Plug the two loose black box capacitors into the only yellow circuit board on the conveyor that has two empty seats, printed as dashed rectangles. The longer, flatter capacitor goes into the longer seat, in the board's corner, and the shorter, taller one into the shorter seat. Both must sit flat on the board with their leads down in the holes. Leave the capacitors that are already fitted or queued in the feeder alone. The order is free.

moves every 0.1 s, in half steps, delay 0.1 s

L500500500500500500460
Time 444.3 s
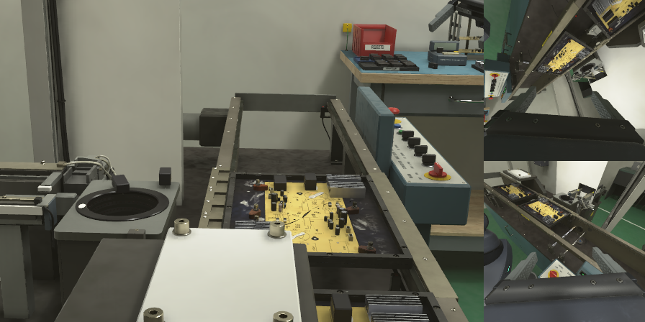C517 R608535586429554454436480575110e712481573 L580525437438561549424468444110e671490464

L489504504497502500460
L473510512494504501460
L453518521490508500460
L437524531484512500469
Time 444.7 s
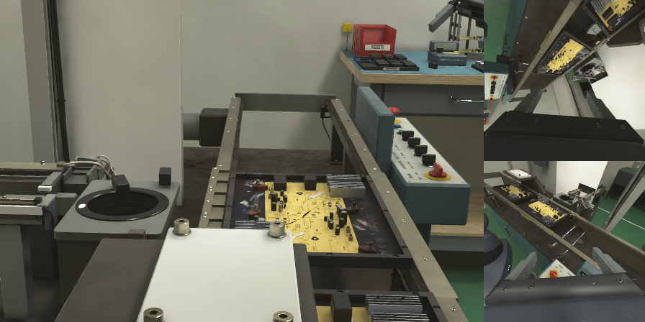C517 R608535586429554454436480575110e712481573 L575527439439563548422466447075e669489463

L422532537479518501500
L411536541475522503500
L405536542472524503500
L404536544469524504500
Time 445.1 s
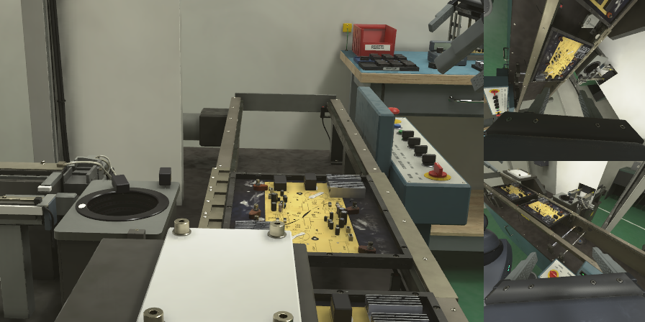C517 R608535586429554454436480575110e712481573 L558534447446571545416457466058e657485458

L410534543468524502500
L412534543468524502500
L416530538469524504500
L419530538469524504500
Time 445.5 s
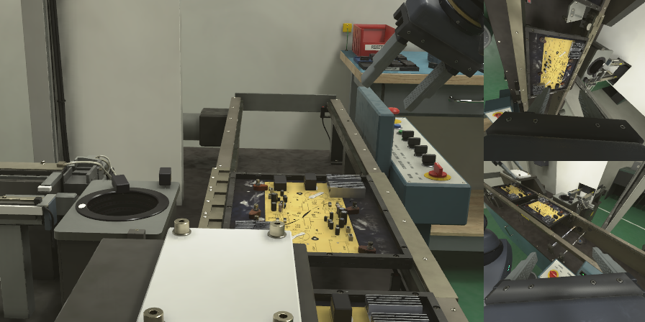C517 R608535586429554454436480575110e712481573 L540542456452579537413452491058e641481456

L420530536469524504500
L423530536470526502500
L424528534470526502500
L426528535469524504500
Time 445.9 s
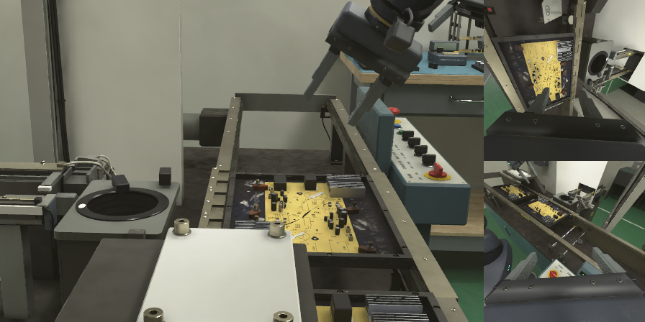C517 R608535586429554454436480575110e712481573 L523548463457586528414452517058e624480457

R503498500 L424528537469524504500
L426528535468524502500
L425528533468524502500
L424528534469526504500
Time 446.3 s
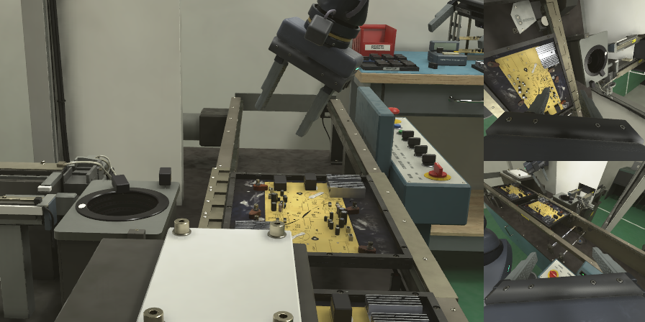C517 R608535587430554454436480575110e712481573 L507554470460590515420458543058e606481460

L426528535470526502500
L422530537469526504500
L420530539469524504500
L419530538469524504500
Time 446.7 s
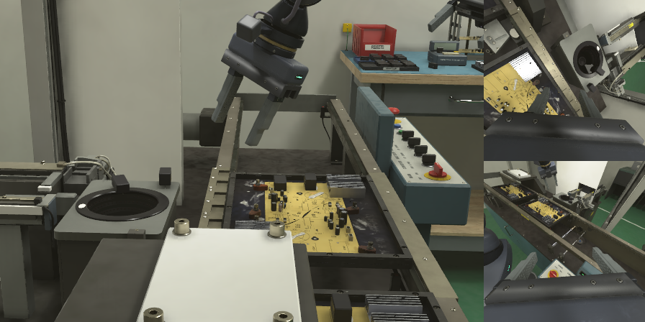C517 R608535587430554454436480575110e712481573 L493560477460592504429467562058e594485464

L419530538469524504500
L415532540469524504500
L412534540470524502500
L411534541472524503500
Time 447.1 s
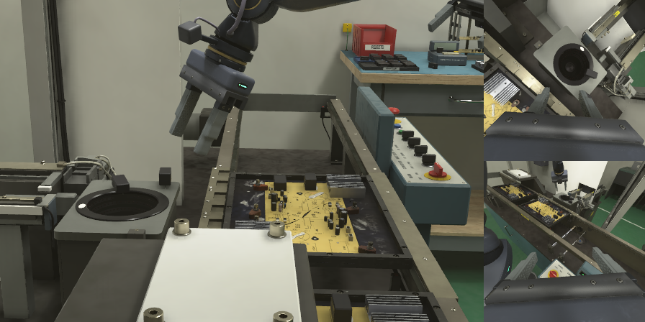C517 R608535587429554454436480575110e713481573 L473568486459591489444484581058e572497477

L420530536476520504500
L429528535479516504500
L442520528483512502500
L450516524488510503500
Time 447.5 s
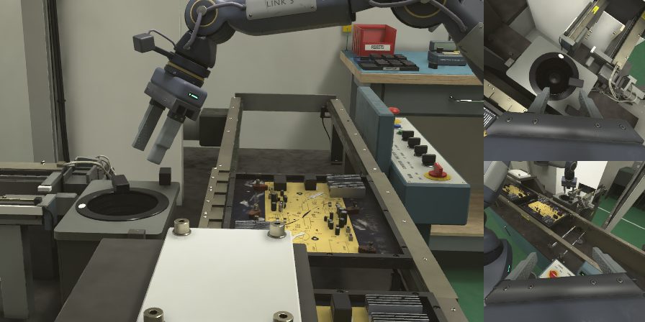C517 R608535587430554454436480575110e713481573 L457574494456588481454496589058e559512487

L463512514492508501500
L474508510494506501500
L487504507
hold
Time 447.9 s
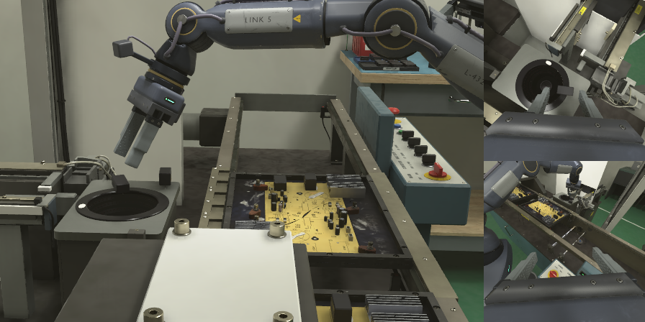C517 R607535586430554454436480575110e713481573 L451576496455587479458500591058e554521491

hold
hold
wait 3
L504496498
L504494498
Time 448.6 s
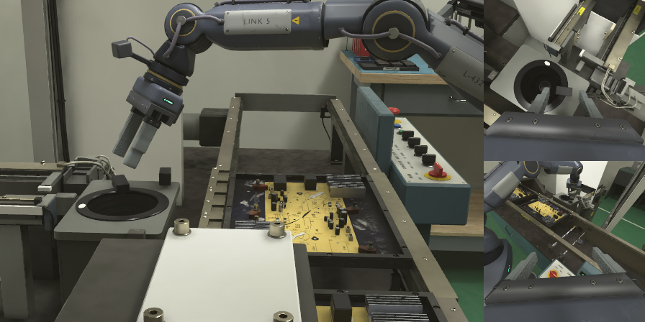C517 R608535587430554454436480575110e713481573 L451576496455587479458500591058e554521491

hold
hold
hold
L495512496499496502500
L489524494499494502500
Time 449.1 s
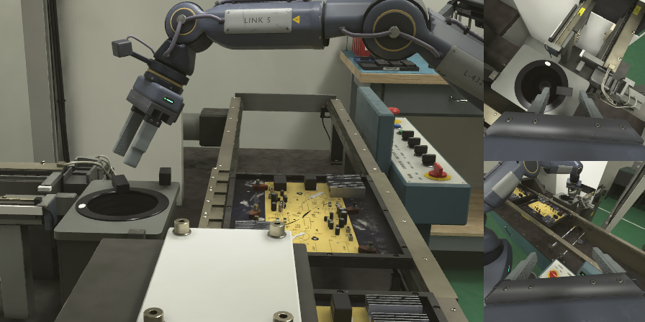C517 R608535586430554454436480575110e713481573 L451576496455587479458500591058e554521491

L489536494500494500500
L494534495
L500530497
L501518498
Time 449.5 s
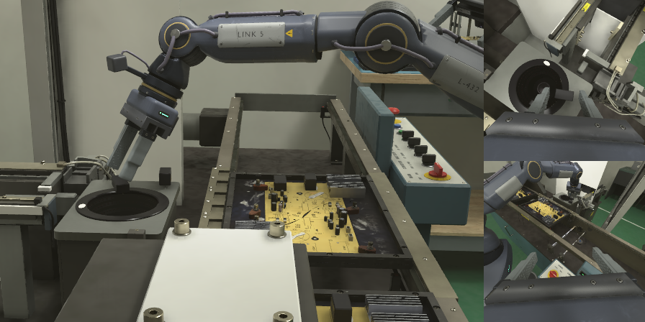C517 R607535587430554454436480575110e713481573 L449582495456587477455500589058e552526492

hold
L503502500
hold
hold
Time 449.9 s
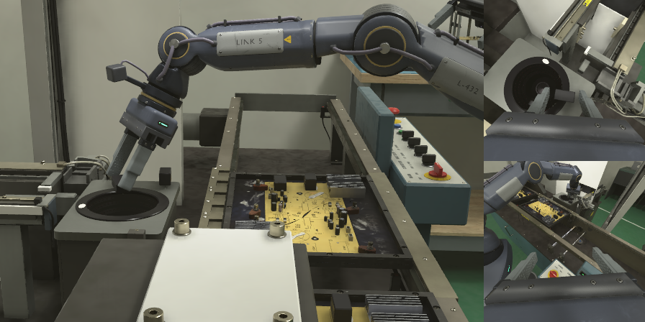C517 R608535586430554454436480575110e713481573 L449585495455587477455500589058e551527492

L503498500499500502473
hold
L503496500
hold
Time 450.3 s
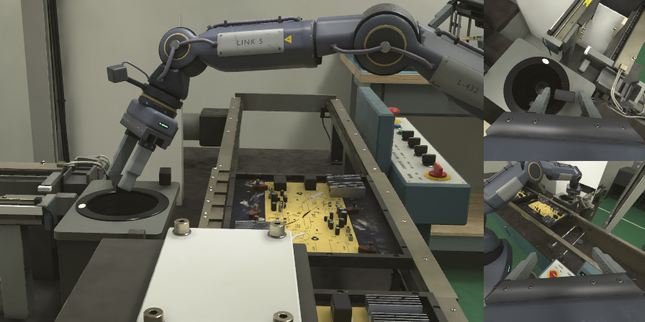C517 R608535587430554454436480575110e713481573 L449585495455586477455500589048e551526492

hold
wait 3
L503476500
L507456498
L524438489500504500500
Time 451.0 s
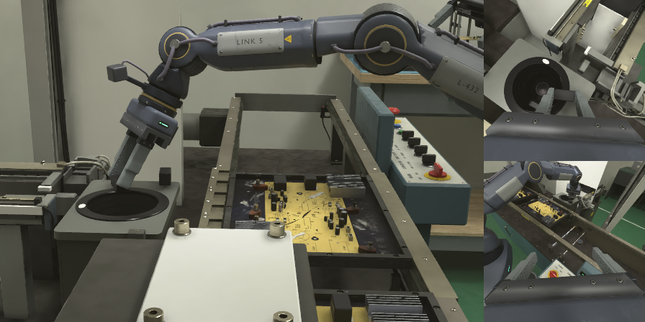C517 R607535586430554454436480575110e713481573 L449583495455586477455500589040e552525492

L547440476500508500500
L571458462500512500500
L587484455501514498500
L598502450501516498500
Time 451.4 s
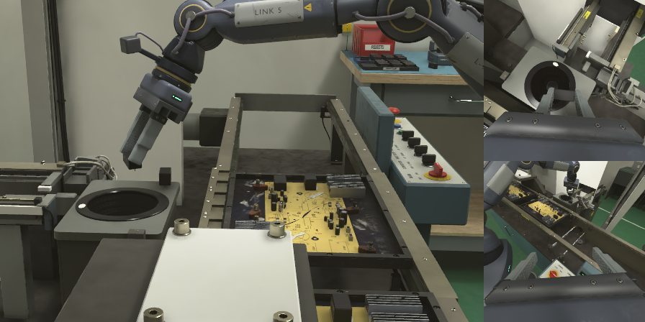C517 R608535586430554454436480574110e713481573 L459574489453586480460500592040e564506483

L605506448501518498500
L608508445501518498500
L609506444500520497500
L605506445498520499500
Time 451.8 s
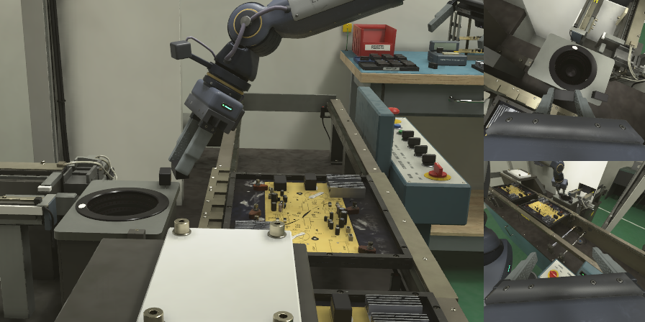C517 R608535586430554454436480574110e713481573 L477575480451586486471499596040e577494474

L605508445498520499500
L605508445501520498500
L606506444501520498500
L602506449500518500500
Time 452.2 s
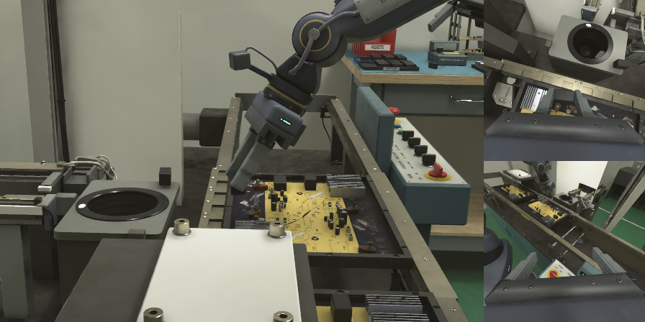C517 R608535587430554454436480574110e712481573 L501576467450586494487500599040e598483462

L600508449500516500500
L587508455500514497500
L579508458500512497500
L566508465500510500500
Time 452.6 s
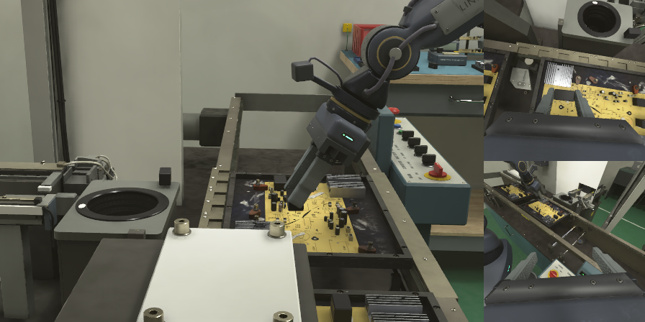C517 R608535587430554454436480574110e712481573 L518578459449586499497500600040e610481459

L552506473500508500500
L540506478
L531504484
L517502491
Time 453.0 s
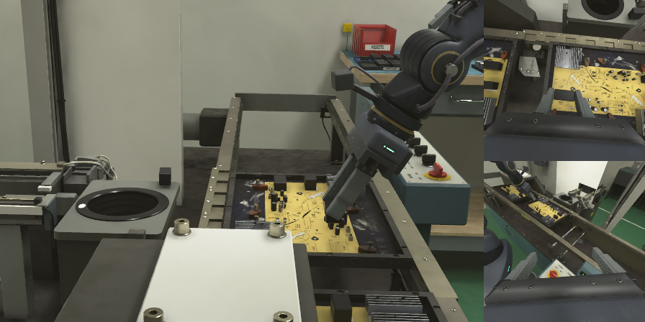C517 R608535587430554454436480574110e712481573 L530580452450586501503500600040e620480457

hold
hold
hold
hold
hold
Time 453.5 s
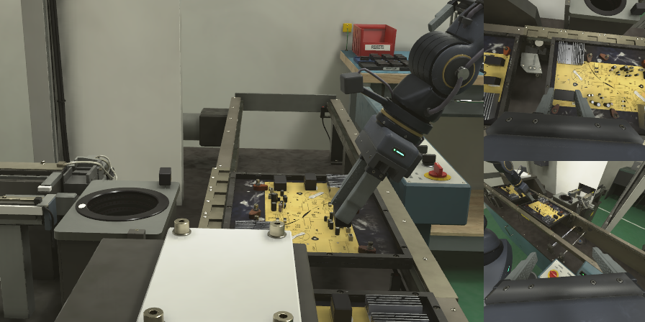C517 R608535587430554454436480575110e712481573 L531580452450587501503500600040e621480457

hold
L501498498
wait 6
L500512500
L502526501
L502532501
L502530501500500503500
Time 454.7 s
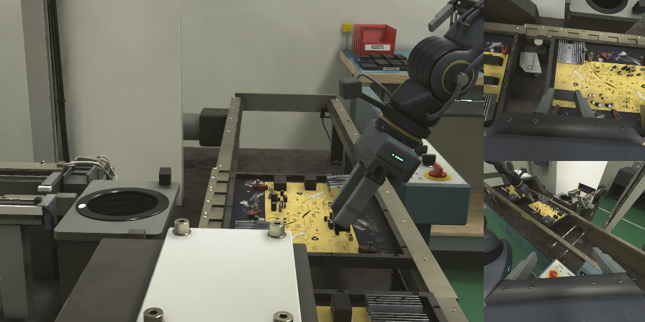C517 R608535587430554454436480575110e712481573 L531583452450587501503500600040e617480457

L501524498
L501518498
L501512498
L503508500
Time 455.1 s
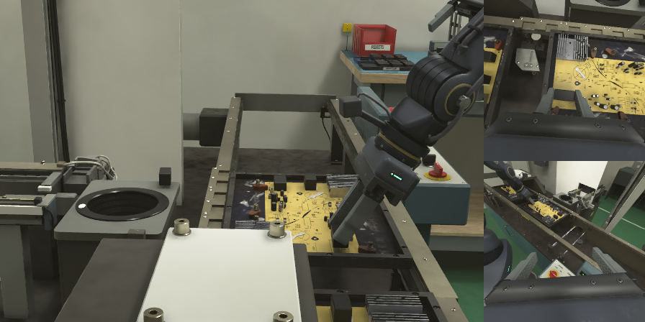C517 R608535587430554454436480575110e712481573 L531588452449586501503500600040e613480458

L503504500
hold
hold
L506504499
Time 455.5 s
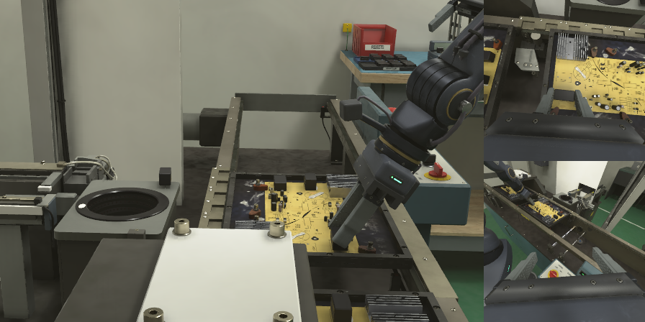C517 R608535587430554454436480575110e712481573 L531589452448586501503500600040e613480458

L507502501
hold
hold
hold
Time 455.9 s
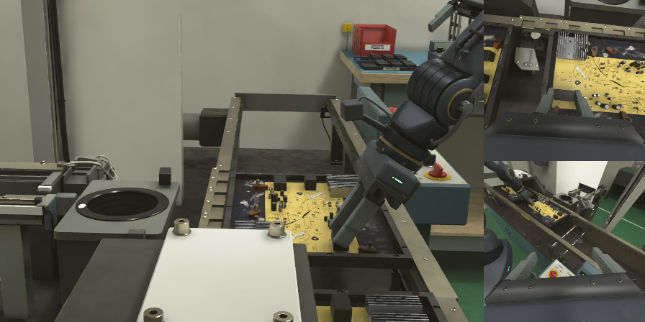C517 R608535587430554454436480575110e712481573 L531589452448586501502500600039e613480458

L506502502
hold
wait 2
L507500501
hold
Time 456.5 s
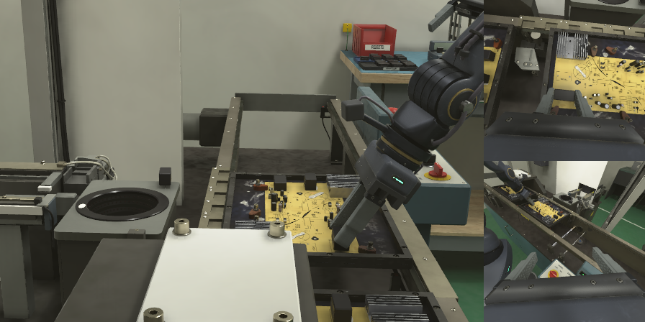C517 R608535587430554454436480575110e712481573 L531589452448586501503500600039e614480458

hold
hold
hold
L500500500
hold
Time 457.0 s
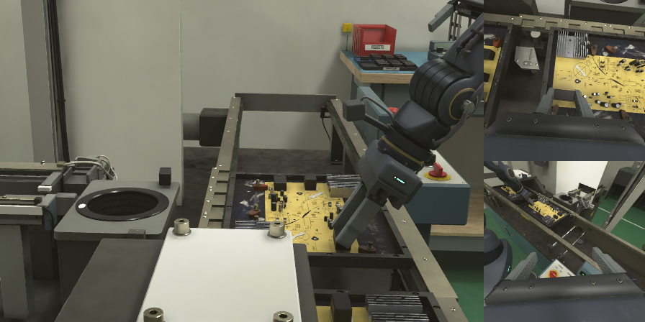C517 R608535587430554454436480575110e712481573 L532589452449586501503500600039e614480458

L499500502
hold
hold
hold
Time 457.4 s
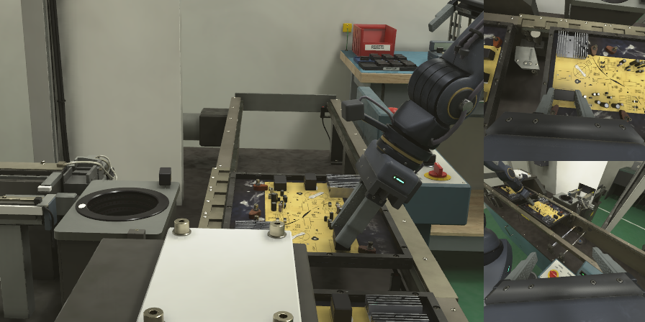C517 R608535587430554454436480575110e712481573 L532589452449586501502500600039e614480458

L497500500
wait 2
L500500500
L500500500500500500500
hold
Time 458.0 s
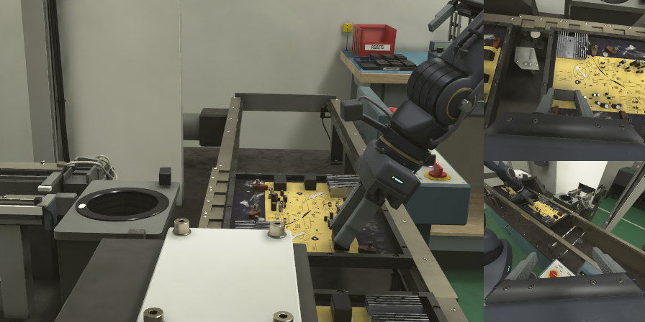C517 R608535587430554454436480575110e712481573 L531589452449586501503500600039e613480458

hold
L500502500
L502506501
hold
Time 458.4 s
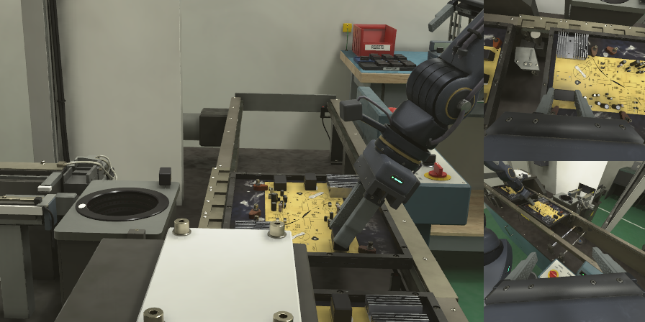C517 R608535587430554454436480575110e712481573 L531589452449586501502500600039e613480458

L502508501
hold
hold
L504506501
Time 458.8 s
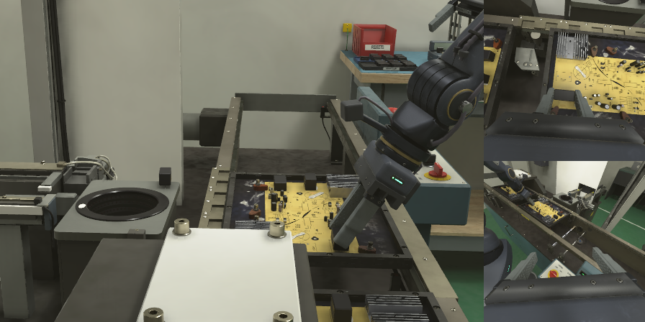C517 R608535587429554454436480575110e712481573 L531589452448586501503501600039e613480458

L504502501
hold
L504502501
hold
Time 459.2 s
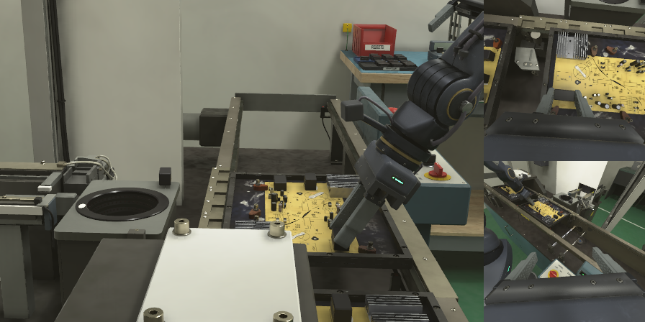C517 R608535587430554454436480575110e712481573 L531589452449586501503500600039e613480458

hold
L504504501
L504508501
hold
L504510501
hold
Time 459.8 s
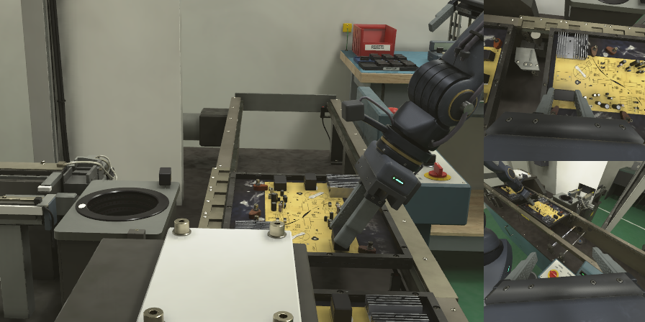C517 R608535587429554454436480575110e712481573 L531589452448585501503501600039e613480458

hold
L504506501
L504504501
hold
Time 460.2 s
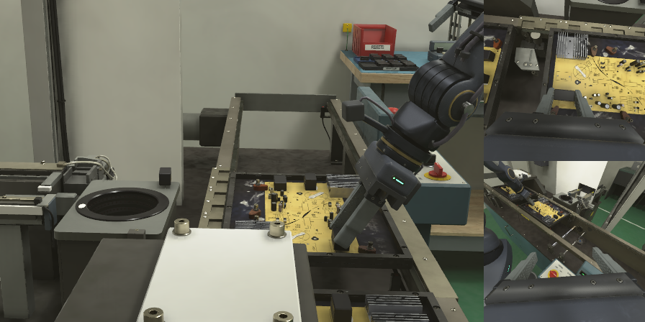C517 R608535587430554454436480575110e712481573 L531589452448585501503501600039e613480458

L506502502
hold
hold
L504504501
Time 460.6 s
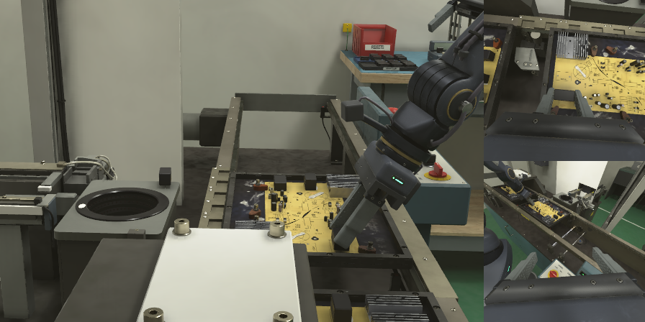C517 R608535586430554454436480574110e712481573 L531589452448586501503501600039e613480458

L504506501
L504508501
L504510501
hold
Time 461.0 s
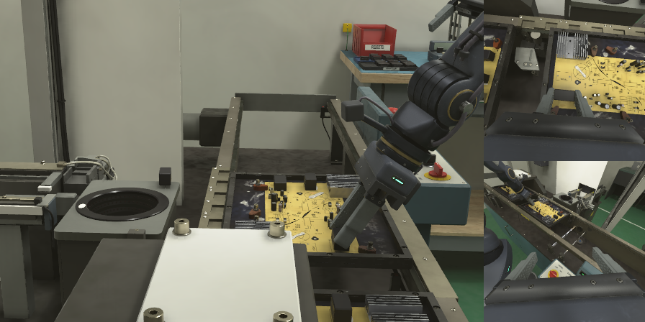C517 R608535587429554454436480575110e712481573 L531589452448585501503501600039e613480458

hold
L504506501
L506504499
L506502499
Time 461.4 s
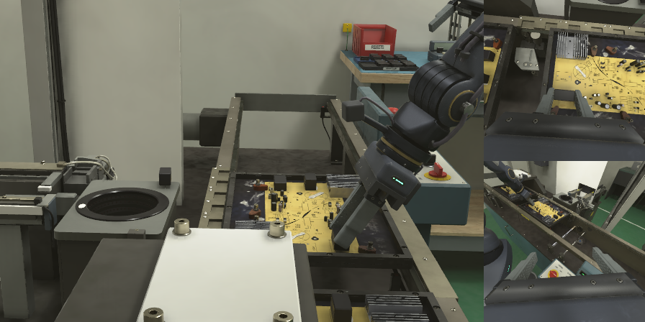C517 R608535587430554454436480575110e712481573 L531589452448585501503501600039e613480458

hold
hold
L504504501
L504506501
L504508501
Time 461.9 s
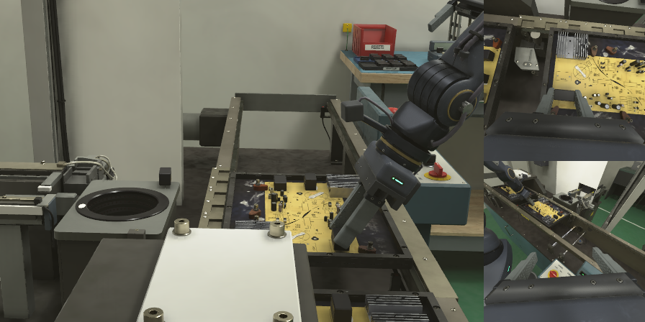C517 R608535587430554454436480574110e712481573 L531589452448586501503500600039e613480458

L504510501
hold
hold
L506506499
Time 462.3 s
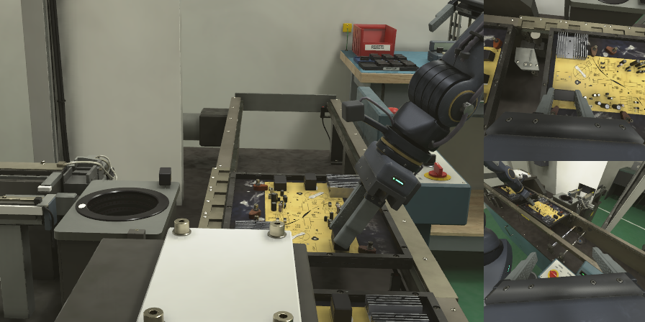C517 R608535587429554454436480575110e712481573 L531589452448585501503501600039e613480458

L507502501
hold
hold
hold
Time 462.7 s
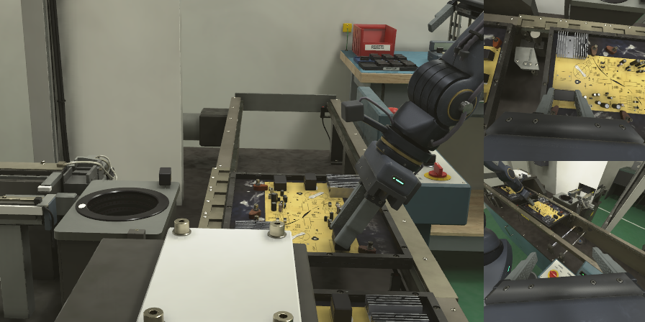C517 R608535587430554454436480575110e712481573 L532589452449586501503500600039e613480458

hold
L503504500
L502506501
L502508501
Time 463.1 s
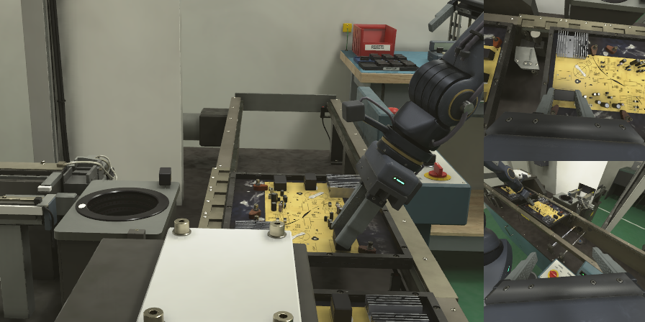C517 R608535587430554454436480575110e712481573 L532589452449586501503500600039e613480458

hold
hold
L500506500
L500502500
hold
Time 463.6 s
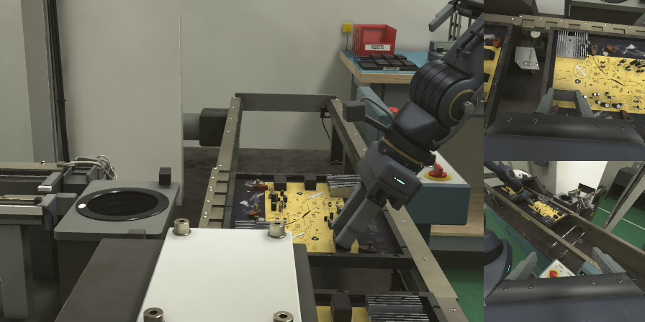C517 R608535587429554454436480575110e712481573 L532589452449586501503500600039e613480458

hold
hold
hold
L500504503
hold
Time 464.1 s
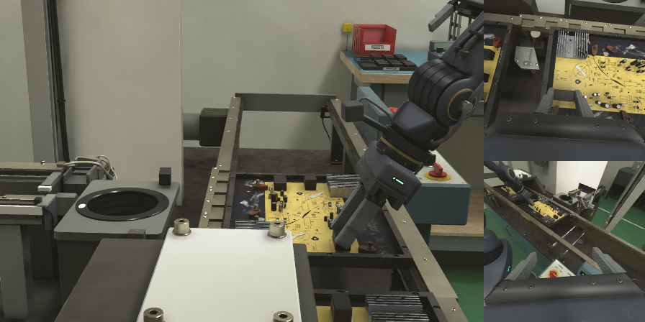C517 R608535587430554454436480575110e712481573 L531589452449586501502500600039e613480458

L500506503
L500508503
hold
hold
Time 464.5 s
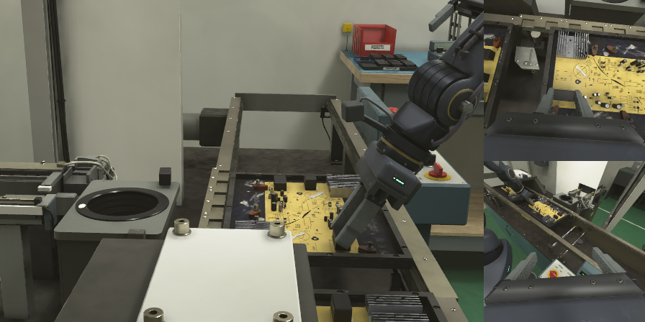C517 R608535587429554454436480575110e712481573 L531589452449586501502501600039e613480458

L500504503
L500500503
hold
hold
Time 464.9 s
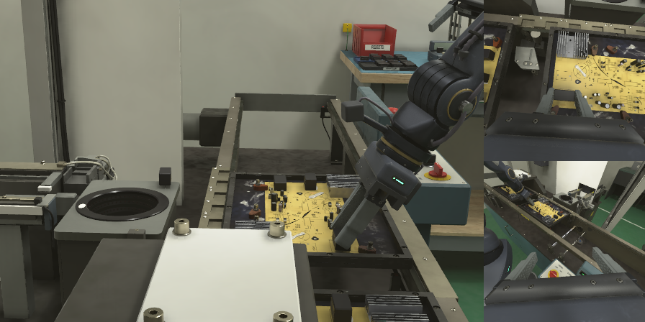C517 R608535587430554454436480575110e712481573 L531589452449586501502501600039e613480458

hold
L502502501
L502504501
L502506501
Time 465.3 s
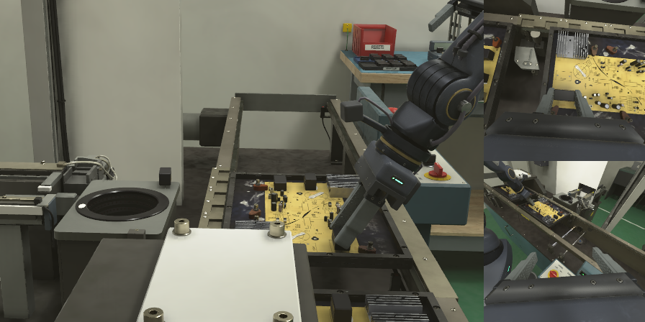C517 R608535587430554454436480575110e712481573 L531589452449586501502500600039e613480458

hold
L502508501
hold
hold
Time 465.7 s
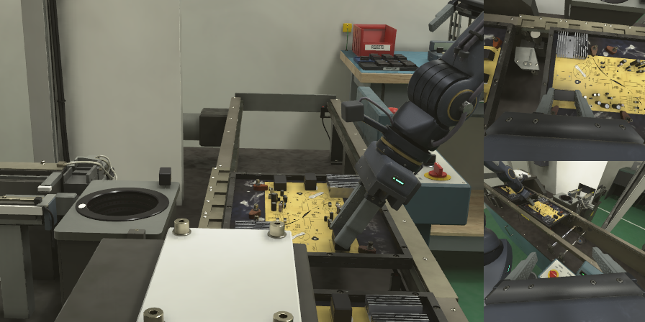C517 R608535587429554454436480575110e712481573 L531589452448586501502501600039e613480458

L502504501
L502502501
L502500501
hold
